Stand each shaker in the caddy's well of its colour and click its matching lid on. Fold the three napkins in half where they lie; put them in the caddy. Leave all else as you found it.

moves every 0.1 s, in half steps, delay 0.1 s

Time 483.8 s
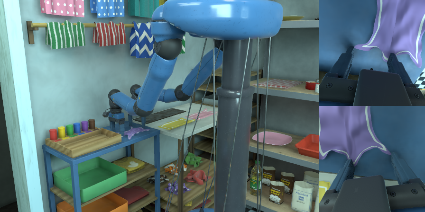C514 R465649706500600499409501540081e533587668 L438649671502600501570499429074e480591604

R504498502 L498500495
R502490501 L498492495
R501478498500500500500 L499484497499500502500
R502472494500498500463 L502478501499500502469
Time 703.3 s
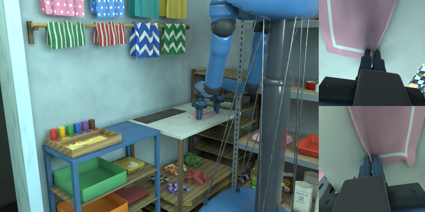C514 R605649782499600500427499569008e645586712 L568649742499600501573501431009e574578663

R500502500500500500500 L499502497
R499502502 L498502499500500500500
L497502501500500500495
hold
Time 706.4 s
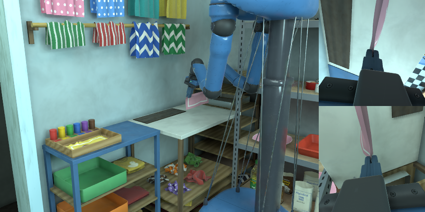C514 R585609779478595521431470566002e644586711 L547609739478595521569530434002e573581654

R439488460509500510500 L439488460509500510500
R441492461509500510500 L439492460509500510500
R442494462509500510500 L442494462509498508500
R445496465508500508500 L447496466508498508500
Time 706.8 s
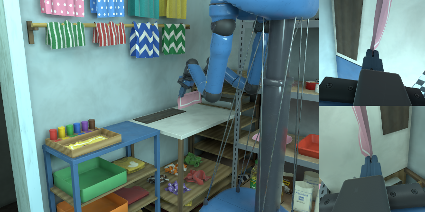C514 R572606770471592527434460563002e644587708 L534606730471592527566540437002e571584645

R451498468506498507500 L451496468505500509500
R457498473504498506500 L456498470504500506500
R465498476503500503500 L465500476505500504500
R475500483503500503500 L475500483503500503500
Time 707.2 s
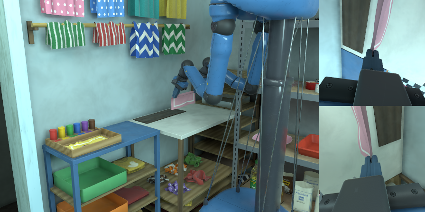C514 R561606763467589531435455561002e642587706 L523606723467589531565545439002e571586638

R486500487 L485500489
R494500493 L494500493
hold
L500500500
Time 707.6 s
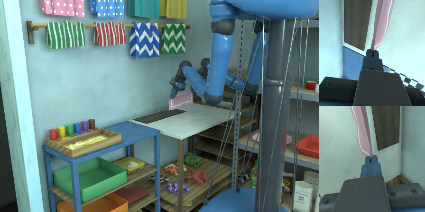C514 R558606761466588532436453561002e642587706 L520606721466588532564547439002e571586636

hold
hold
hold
hold
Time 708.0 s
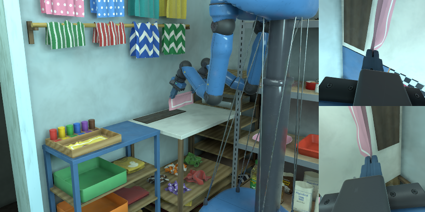C514 R558606761466588532436453561002e642587706 L520606721466589532564546439002e571586636

B500502500
B500506500
B501512500
L497500497502500501500 B501519500
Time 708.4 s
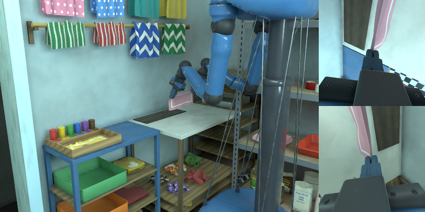C514 R557606760466588532436453561002e641587705 L519606720466589532564546439002e570586635

B501526500
B501531501
B502537501
B502542500
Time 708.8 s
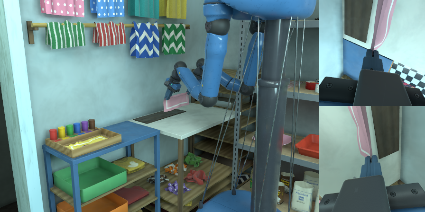C514 R548606751466588532436453561002e633587698 L510606711466588532564547439002e563586627

B502547500
B502551501
B502555501
B503557500
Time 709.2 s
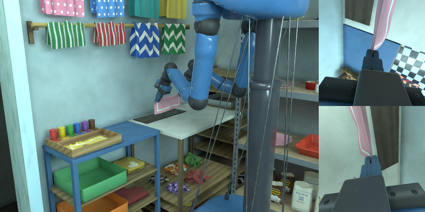C514 R532606736466588532436453561002e618587684 L495606696466588532564547440002e548586613

B503560500
B503562501
B502564501
B503564501
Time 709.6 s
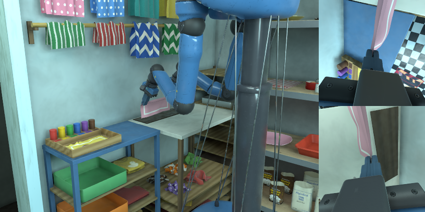C514 R512606717466588532435453560002e599587665 L475606677466588532564547440002e529586594

B503564501
B503564501
B502562500
B503560500
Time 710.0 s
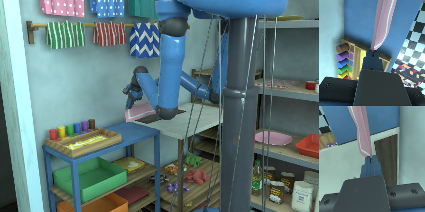C514 R491606697466588532435453560002e578587645 L454606656466588532565547440002e508586574

B503557501
B502554501
B502550500
B502545500
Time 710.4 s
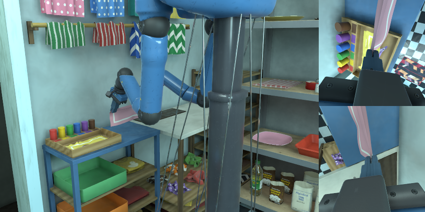C514 R473606679466588532435453560002e559587627 L436606639466588532565547440002e490586556

B502540501
B501535501
B501530500
B501524500
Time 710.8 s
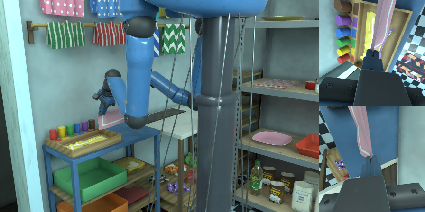C514 R461606667466588532435453560002e546587614 L423606626466588532565547440002e477586543

B501518500
B501511500
hold
hold
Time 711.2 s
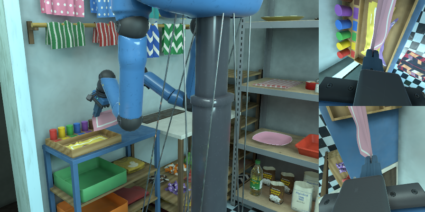C514 R456606662466588532435453560002e540587608 L418606621466588532565547440002e471586537

hold
hold
hold
hold
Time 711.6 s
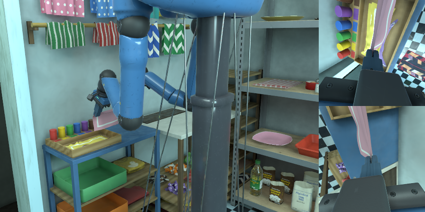C514 R456606662466588532435453560002e540587608 L419606622465588532565547440002e471586537

hold
R496500500 L496500500
R487500499 L487500499
R476500496 L476500496
